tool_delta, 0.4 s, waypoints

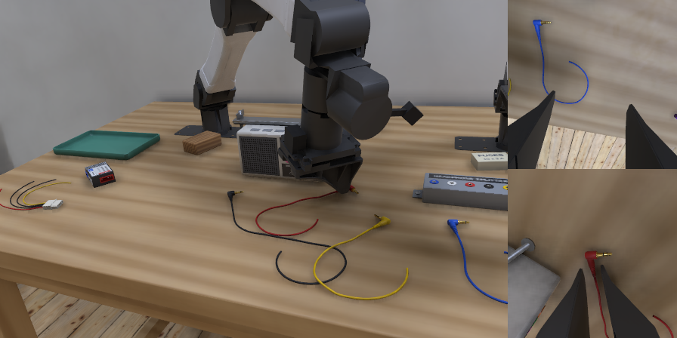R 105 301 601, -9 97 22, 32 23 -92, 18. L 298 192 412, -1 100 -4, 94 -1 -35, 75. Camera 318, -4 40 91, 100 10 0

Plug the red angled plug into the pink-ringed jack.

R501500500500500500496 L500500500
